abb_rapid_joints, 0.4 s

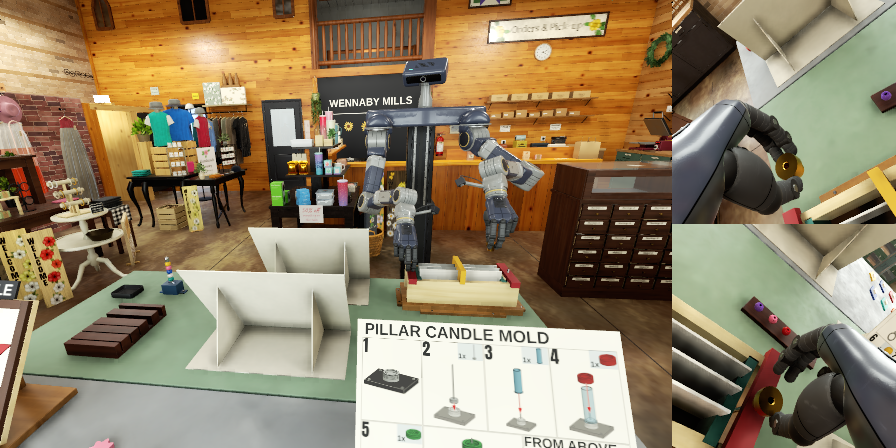R joints 7 34 -34 74 3 -70 26, 603 -91 989, -1 -1 -100, 100 2 -1, 35, tips 7 20 124, 24 70 125, 6 70 125, -10 40 66, -22 39 60. L joints 27 66 -69 71 38 -69 40, 661 141 1096, 1 -1 -100, -100 -1 -1, 20, tips 15 -28 124, 24 -63 125, 6 -64 125, -10 -43 56, -22 -42 51. Torso joints 749. Base. Camera 1591 -176 1446, -94 -15 -30, -15 99 -3
T_ROB_R: MoveAbsJ [7.0,34.3,-34.0,74.4,2.8,-70.1,26.2], vmax, fine, tool0;
T_ROB_R: g_MoveTo 34.9;
T_ROB_R: Set_thumb [6.9,20.0,123.5];
T_ROB_R: Set_index [23.6,70.0,124.8];
T_ROB_R: Set_middle [6.2,69.7,125.0];
T_ROB_R: Set_ring [-10.1,39.8,65.9];
T_ROB_R: Set_little [-21.7,38.7,60.0];
T_ROB_L: MoveAbsJ [26.8,66.2,-69.4,70.5,37.6,-69.1,39.8], vmax, fine, tool0;
T_ROB_L: g_MoveTo 20.4;
T_ROB_L: Set_thumb [14.7,-27.7,124.3];
T_ROB_L: Set_index [23.7,-62.6,125.1];
T_ROB_L: Set_middle [6.0,-63.6,124.9];
T_ROB_L: Set_ring [-9.9,-42.7,56.1];
T_ROB_L: Set_little [-21.9,-42.0,51.1];
Set_torso [749.1];
Set_base [0.0,0.0,0.0];

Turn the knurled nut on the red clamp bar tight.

T_ROB_R: MoveAbsJ [7.1,31.8,-34.5,77.9,1.4,-71.2,27.2], vmax, fine, tool0;
T_ROB_R: g_MoveTo 33.0;
T_ROB_R: Set_thumb [16.0,23.5,124.1];
T_ROB_R: Set_index [23.9,70.5,124.5];
T_ROB_R: Set_middle [6.2,70.2,124.9];
T_ROB_R: Set_little [-21.4,38.7,60.0];
T_ROB_L: MoveAbsJ [26.7,66.3,-69.3,70.4,37.6,-69.1,39.8], vmax, fine, tool0;
T_ROB_L: g_MoveTo 5.4;
T_ROB_L: Set_thumb [14.9,-35.6,122.4];
T_ROB_L: Set_index [23.3,-59.1,124.1];
T_ROB_L: Set_middle [6.5,-59.8,123.3];
T_ROB_L: Set_ring [-10.1,-42.2,56.0];
T_ROB_L: Set_little [-21.2,-41.2,51.7];
Set_base [0.1,0.1,0.1];
